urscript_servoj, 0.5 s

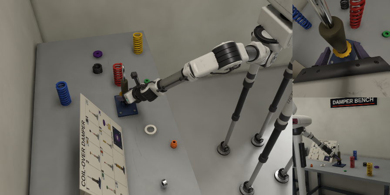R joints -30 121 140 95 140 -23 -69, 848 -142 868, 34 -69 -64, -90 -44 0, 72. Torso joints 601. Base. Camera 1057 861 1937, -20 -65 -73, -95 30 0
servoj([-0.5223, 2.1183, 2.4429, 1.6606, 2.4395, -0.4008, -1.2036])
rq_move(88)
set_torso([0.601])
set_base([0.000, 0.000, 0.0000])

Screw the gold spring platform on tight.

servoj([-0.6094, 2.0836, 2.3050, 1.7713, 2.3242, -0.1349, -1.1551])
set_base([0.000, 0.000, -0.0003])
